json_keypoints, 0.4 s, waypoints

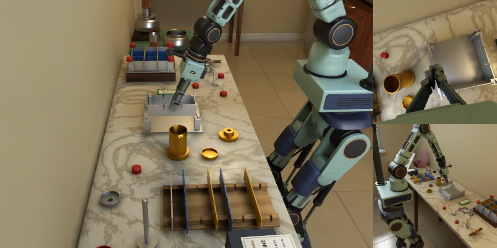R 571 72 107, 37 -1 -93, 0 -100 1, 2. Base. Camera 611 1157 704, -6 -85 -53, -100 7 1
{"arm": {"points": [526.5, 72.4, 218.9, 570.9, 82.5, 107.3, 570.8, 60.8, 107.5]}, "base": [0.0, 0.0, 0.000]}

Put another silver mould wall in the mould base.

{"arm": {"points": [527.0, 72.7, 195.8, 571.5, 82.0, 84.3, 571.5, 62.0, 84.5]}, "base": [-0.1, -0.1, 0.000]}
